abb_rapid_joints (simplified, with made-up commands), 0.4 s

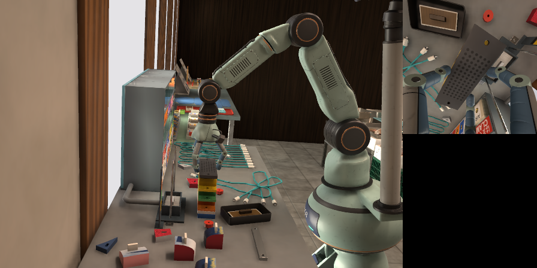R joints -2 15 108 0 47 2, 435 18 153, 0 1 -100, 100 1 0, 73, tips 0 -48 147, 36 22 146, -36 22 146. Torso joints 245. Base. Camera 468 1254 577, -1 -97 -25, -100 0 7
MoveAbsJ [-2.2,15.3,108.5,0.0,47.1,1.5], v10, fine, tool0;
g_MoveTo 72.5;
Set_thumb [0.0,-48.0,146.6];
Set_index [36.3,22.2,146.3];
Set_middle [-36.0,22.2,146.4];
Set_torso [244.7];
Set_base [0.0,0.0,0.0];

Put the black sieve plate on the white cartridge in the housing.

MoveAbsJ [-2.2,14.4,107.7,0.0,48.8,1.6], v20, fine, tool0;
g_MoveTo 58.1;
Set_thumb [0.0,-41.8,145.9];
Set_index [34.0,17.8,145.9];
Set_middle [-32.9,18.1,145.8];
Set_base [-0.1,-0.2,0.0];
